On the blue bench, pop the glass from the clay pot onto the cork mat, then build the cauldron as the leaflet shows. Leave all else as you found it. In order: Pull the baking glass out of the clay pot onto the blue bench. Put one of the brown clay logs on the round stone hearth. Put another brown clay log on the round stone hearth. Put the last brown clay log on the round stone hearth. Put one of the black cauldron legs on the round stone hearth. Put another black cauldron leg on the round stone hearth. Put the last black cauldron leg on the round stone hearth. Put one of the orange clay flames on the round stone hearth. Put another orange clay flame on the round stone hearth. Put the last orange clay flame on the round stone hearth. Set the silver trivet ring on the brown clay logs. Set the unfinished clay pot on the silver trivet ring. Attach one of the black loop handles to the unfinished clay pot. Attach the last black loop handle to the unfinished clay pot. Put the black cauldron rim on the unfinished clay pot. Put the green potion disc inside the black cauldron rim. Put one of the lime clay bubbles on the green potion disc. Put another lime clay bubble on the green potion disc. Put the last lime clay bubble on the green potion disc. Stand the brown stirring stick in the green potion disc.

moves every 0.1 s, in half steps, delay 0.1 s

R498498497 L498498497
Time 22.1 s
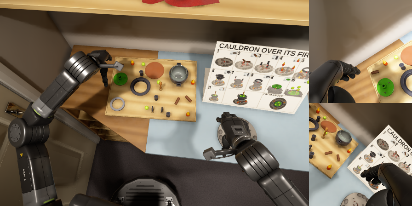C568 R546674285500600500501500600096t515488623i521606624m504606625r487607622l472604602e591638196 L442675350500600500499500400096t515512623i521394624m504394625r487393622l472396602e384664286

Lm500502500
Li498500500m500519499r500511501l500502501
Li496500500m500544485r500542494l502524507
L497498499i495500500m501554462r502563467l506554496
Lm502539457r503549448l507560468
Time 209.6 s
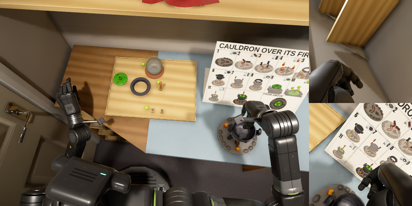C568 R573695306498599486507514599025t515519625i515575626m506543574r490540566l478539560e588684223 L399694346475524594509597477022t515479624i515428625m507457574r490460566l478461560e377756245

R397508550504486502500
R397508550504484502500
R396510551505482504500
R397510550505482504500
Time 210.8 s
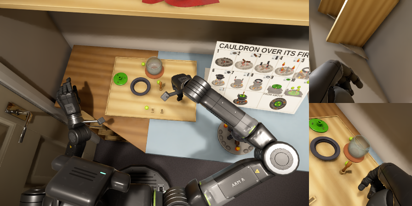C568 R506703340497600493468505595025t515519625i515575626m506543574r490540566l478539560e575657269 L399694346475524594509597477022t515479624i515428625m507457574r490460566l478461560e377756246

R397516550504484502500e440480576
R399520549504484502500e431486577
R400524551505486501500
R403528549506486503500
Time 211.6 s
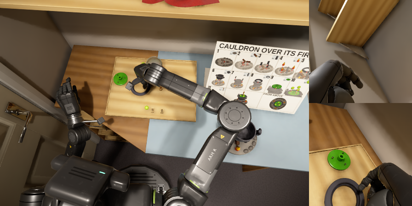C568 R470716359495600496451501587025t515519625i515575626m506543574r490540566l478539560e550658296 L398694346475524594509597477022t515479624i515428625m507457574r490460566l478461560e377756245

R493514504503498501500
hold
hold
hold
hold
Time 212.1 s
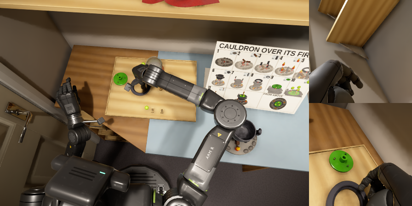C568 R469718359495600497451500587025t515519625i515575626m506543574r490540566l478539560e549660296 L398694346475524594509597477022t515479624i515428625m507457574r490460566l478461560e377756245

hold
R502498496
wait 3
Rt500498500i500503499m500501501
Rt500486501i500518498m500504511r500500506l501499501
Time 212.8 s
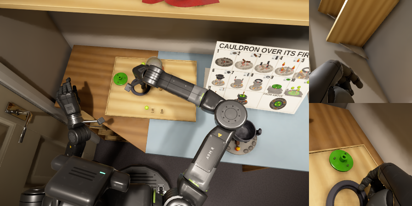C568 R469718359495600497451500587025t515519625i515575626m506543574r490540566l478539560e550660296 L398694346475524594509597477022t515479624i515428625m507457574r490460566l478461560e377756245

Rt499467497i501537492m498527535r499508527l501500516
Rt499455487i505544485m498564537r496545547l497521540
Rt499461482i506535484m499578519r498578535l492563538
Rt500477484i504519488m500554499r499573511l490582506
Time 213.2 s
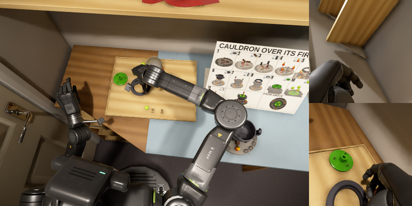C568 R469718359495600497451500587096t514479619i518617615m504588616r489565609l477548593e550660296 L398694346475524594509597477022t515479624i515428625m507457574r490460566l478461560e377756245

Rt501491491i502508495m500524494l494561483
Rm500510496r500517492l499526481
Rr500510494l500508491
R501500497t500505505i500494505m500496504r500497504l503493507
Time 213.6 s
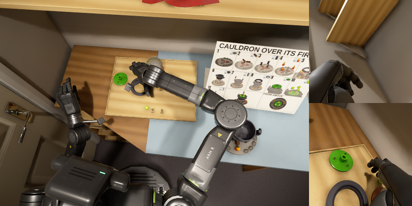C568 R469718359495600497451500587096t515464606i521630607m504629609r488626607l470623586e550660296 L398694346475524594509597477022t515479624i515428625m507457574r490460566l478461560e377756245

R499504498t500511509i500489509m500488509r500490509
R499508498t500511509i500487510m500487510r500489509l502491509e495498503
R499512498t500509507i500492506m500495504r500495504l500497503
R499510498t500506504i500494504m500495503r500496502l500497503
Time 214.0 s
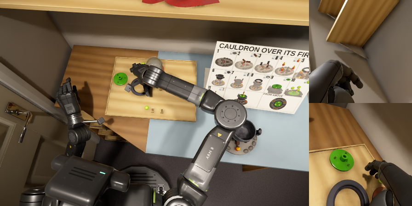C568 R469719359495600497451500587096t515473614i521620616m504619617r488619614l472615594e550660296 L398694346475524594509597477022t515479624i515428625m507457574r490460566l478461560e377757245

Rt500502501i500499500m500499500
Rt500495496i500497501m500497501r500498501
Rt500494496i500499500m500499501
Rt500500501i500499501
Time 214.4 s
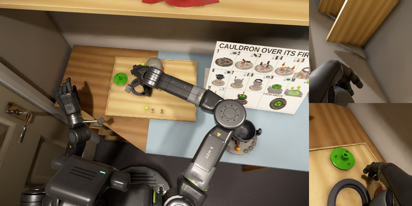C568 R469721359495600497451500587096t515476616i521614619m504615619r488615616l472612596e549660297 L398694346475524594509597477022t515479624i515428625m507457574r490460566l478461560e377757246

Rt500504503i500502499m500501499
Rt500506503i500499501m500499500
Rt500501500i500500501m500500501
R501510497t500501500i500501500m500501500
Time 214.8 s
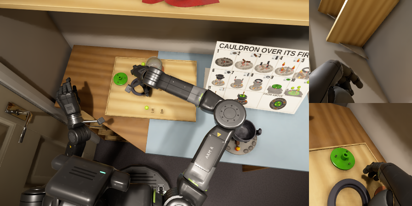C568 R469721359495600497451500587096t515479618i521614619m504615620r488615617l472612596e549660297 L398694346475524594509597477022t515479624i515428625m507457574r490460566l478461560e377757246

R498526497i500500499m500500501r500501500
R498530497i500499500m500499500r499500500
R498522497
R500512496
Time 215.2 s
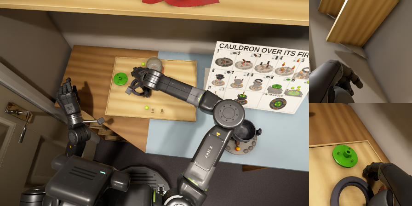C568 R469725359494600497451500587096t515479618i521614619m504615621r488616617l472612596e549662297 L398694346475524594509597477022t515479624i515428625m507457574r490460566l478461560e377757246

hold
R499498498r501500500
Rl500499500
Rt500504503i500496503m500496503r500496503l500496503
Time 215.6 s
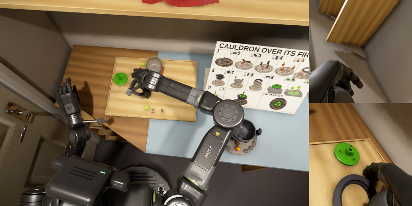C568 R469727359495600497451500587096t515479618i521614619m504614620r487615617l472612597e549663297 L398694346475524594509597477022t515479624i515428625m507457574r490460566l478461560e377757246

Rr500496503l500496503
Rt500505503i500494504m500495503r500495503l500495504
Rt500506503i500492504m500495503r500494503l500496503
Rt500506502m500495502r500494502l500494504
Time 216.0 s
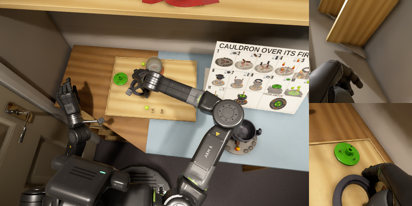C568 R469727359495600497451500587096t515484621i521609623m504609624r488610620l472607600e549663297 L398694346475524594509597477022t515479624i515428625m507457574r490460566l478461560e377757246

Rt500506502i500494502m500495501r500495501
Rt500504501m500494500r500495500
Rt500498499i500496501m500495500r500495500l500496502
Ri500499500m500495500r500495500
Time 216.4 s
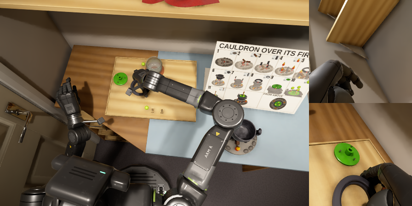C568 R469727359495600497451500587096t515489623i521603625m504603625r488602622l472602604e549663297 L398694346475524594509597477022t515479624i515428625m507457574r490460566l478461560e377757246

Rm500494500r500495500
Rt501499500m500494500r500495500l500503499
Rm500499500r500495500
Rt500505501i500496501m500499500r500498500l500498501
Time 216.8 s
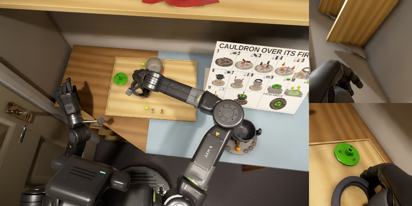C568 R469727359495600497451500587096t515485622i521602625m504598625r488596622l472601604e549663297 L398694346475524594509597477022t515479624i515428625m507457574r490460566l478461560e377757246

Rt500511503i500493502m500498501l500495503
Rt499515503i500491502m500496501
R500500500
Rt500517505i500488501m500491500r500496500l500496502
Rr500495500
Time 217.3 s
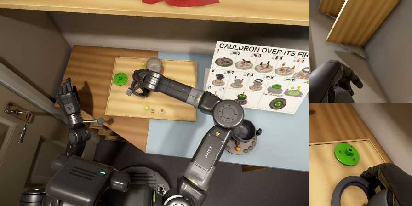C568 R469727359494600497451500587095t515488623i521599626m504598625r488594622l472595607e549663297 L398694346475524594509597477022t515479624i515428625m507457574r490460566l478461560e377757246

R501500497499500498500t500518504
Ri499491500r500498500
hold
R501492497
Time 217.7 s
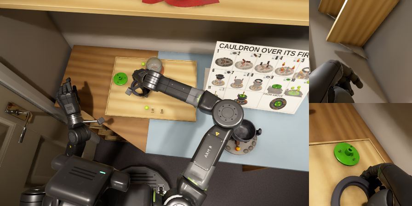C568 R469727359495600497451501587094t515488623i521597625m504597625r488592621l472592608e549663298 L398694346475524594509597477022t515479624i515428625m507457574r490460566l478461560e377757246

R499480498
R502452499e502474492
R503422498
R511400491
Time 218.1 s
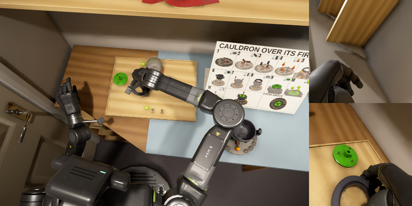C568 R469722359495600497451501587094t515488623i521598625m504596625r487592621l472592608e549661297 L398694346475524594509597477022t515479624i515428625m507457574r490460566l478461560e377757246

R523396484
R545410474
R568432461e555476447
R585458451
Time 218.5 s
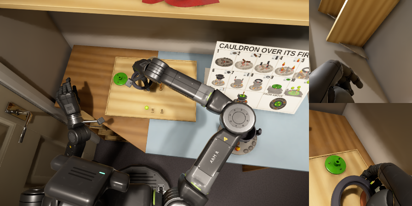C568 R475702356495600497451500587094t515488623i521598625m504596625r487592621l472592608e554653291 L398694346475524594509597477022t515479624i515428625m507457574r490460566l478461560e377756245

R595468448t499517504i499490502
R596476447
R596478447
R595480445e560520419
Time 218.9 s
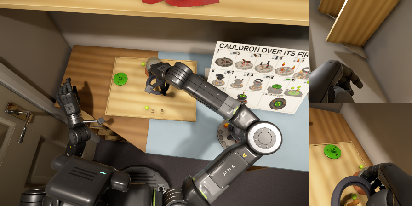C568 R496695344495600497451500587094t515488623i521597625m504596625r487592621l472592608e573656272 L399694346475524594509597477022t515479624i515428625m507457574r490460566l478461560e377757246

R594478446
R595478445
R596478447
R596478447
